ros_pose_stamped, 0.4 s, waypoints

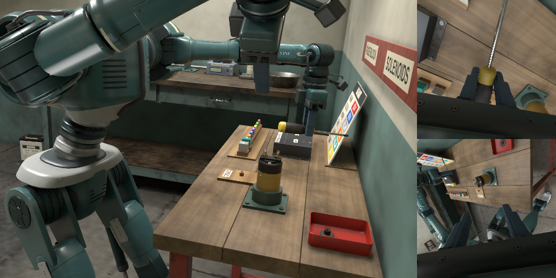R 512 -175 353, -13 65 -75, 16 -73 -67, 55. L 483 341 133, -2 -2 -100, 47 -88 1, 27. Base. Camera 705 -766 428, -41 86 -30, 89 45 6
right_pose: {position: {x: 0.5117, y: -0.1752, z: 0.3528}, orientation: {x: -0.929, y: -0.097, z: 0.034, w: 0.354}}
right_gripper: {position: 0.0550}
left_pose: {position: {x: 0.4829, y: 0.3408, z: 0.1329}, orientation: {x: 0.970, y: 0.241, z: -0.011, w: 0.008}}
left_gripper: {position: 0.0267}
base: {forward: 0.0000, left: 0.0000, turn_left: 0.000}

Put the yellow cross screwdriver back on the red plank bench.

right_pose: {position: {x: 0.5119, y: -0.1755, z: 0.3527}, orientation: {x: -0.929, y: -0.097, z: 0.034, w: 0.354}}
left_pose: {position: {x: 0.4820, y: 0.3507, z: 0.0412}, orientation: {x: 0.976, y: 0.218, z: 0.000, w: 0.000}}
left_gripper: {position: 0.0004}
base: {forward: 0.0001, left: 0.0000, turn_left: 0.000}
